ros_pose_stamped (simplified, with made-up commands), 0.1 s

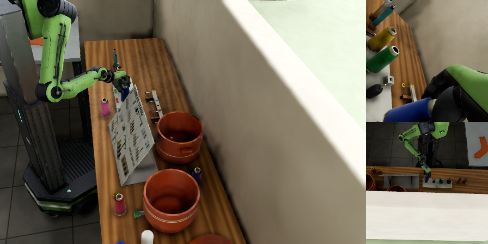R 323 -252 178, 33 -26 -91, 89 40 21, 35, tips 14 20 124, 23 70 125, 6 70 125, -10 43 56. Camera -495 -1457 1316, 54 49 -69, 73 -67 9
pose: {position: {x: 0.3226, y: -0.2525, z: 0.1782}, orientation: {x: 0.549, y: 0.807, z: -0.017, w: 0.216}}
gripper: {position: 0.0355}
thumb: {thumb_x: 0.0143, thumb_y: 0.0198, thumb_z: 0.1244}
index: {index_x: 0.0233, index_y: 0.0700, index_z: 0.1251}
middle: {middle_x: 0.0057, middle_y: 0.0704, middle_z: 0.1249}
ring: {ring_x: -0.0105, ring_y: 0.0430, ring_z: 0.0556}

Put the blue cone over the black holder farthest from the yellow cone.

pose: {position: {x: 0.3240, y: -0.2519, z: 0.1694}, orientation: {x: 0.560, y: 0.802, z: -0.023, w: 0.207}}
gripper: {position: 0.0208}
thumb: {thumb_x: 0.0155, thumb_y: 0.0369, thumb_z: 0.1211}
index: {index_x: 0.0226, index_y: 0.0634, index_z: 0.1242}
middle: {middle_x: 0.0056, middle_y: 0.0633, middle_z: 0.1232}
ring: {ring_x: -0.0105, ring_y: 0.0431, ring_z: 0.0555}
